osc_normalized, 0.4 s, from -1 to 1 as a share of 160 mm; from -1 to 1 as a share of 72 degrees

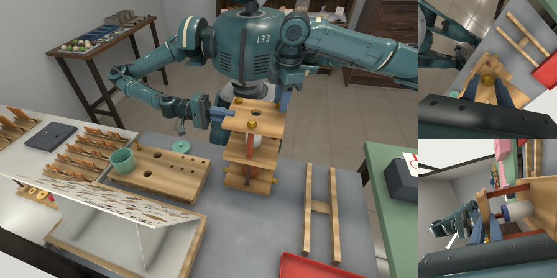R 354 13 1018, 1 100 0, 0 0 -100, 12. L 289 149 1040, 0 0 -100, 91 41 0, 35. Base. Camera 851 144 1418, -66 -28 -69, -32 94 -7

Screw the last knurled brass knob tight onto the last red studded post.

[0.000, 0.000, 0.000, 0.000, 0.000, 0.000, 0.99, 0.002, -0.003, 0.004, 0.001, -0.001, 0.700, 0.37, 0.000, 0.000, 0.000]
